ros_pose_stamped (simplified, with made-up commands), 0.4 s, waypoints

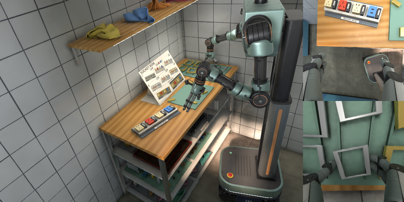R 362 -609 24, 1 0 -100, 95 -30 1, 79, tips 0 -49 146, 12 46 147, -12 48 147. L 385 247 217, 29 0 -96, -35 -93 -11, 126, tips 0 75 145, 12 -74 147, -12 -74 147. Base. Camera 184 1331 1011, 32 -76 -56, -95 -29 -15
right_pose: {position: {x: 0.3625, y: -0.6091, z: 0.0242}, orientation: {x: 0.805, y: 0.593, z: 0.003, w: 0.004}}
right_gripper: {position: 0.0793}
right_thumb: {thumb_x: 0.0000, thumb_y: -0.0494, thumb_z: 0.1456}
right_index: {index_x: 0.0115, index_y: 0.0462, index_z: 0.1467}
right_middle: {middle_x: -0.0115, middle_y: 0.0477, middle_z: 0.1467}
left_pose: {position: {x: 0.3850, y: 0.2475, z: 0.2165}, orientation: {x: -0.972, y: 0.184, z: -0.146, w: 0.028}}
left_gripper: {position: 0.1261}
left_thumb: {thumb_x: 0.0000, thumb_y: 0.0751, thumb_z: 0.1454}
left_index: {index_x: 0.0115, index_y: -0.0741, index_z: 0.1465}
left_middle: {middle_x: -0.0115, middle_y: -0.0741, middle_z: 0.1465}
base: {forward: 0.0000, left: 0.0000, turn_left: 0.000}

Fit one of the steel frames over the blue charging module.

right_pose: {position: {x: 0.3614, y: -0.6089, z: 0.0239}, orientation: {x: 0.805, y: 0.593, z: 0.005, w: 0.000}}
right_gripper: {position: 0.0607}
right_thumb: {thumb_x: 0.0000, thumb_y: -0.0355, thumb_z: 0.1445}
right_index: {index_x: 0.0115, index_y: 0.0336, index_z: 0.1458}
right_middle: {middle_x: -0.0115, middle_y: 0.0333, middle_z: 0.1457}
left_pose: {position: {x: 0.3847, y: 0.2476, z: 0.2166}, orientation: {x: -0.972, y: 0.183, z: -0.146, w: 0.028}}
base: {forward: 0.0000, left: 0.0002, turn_left: 0.000}
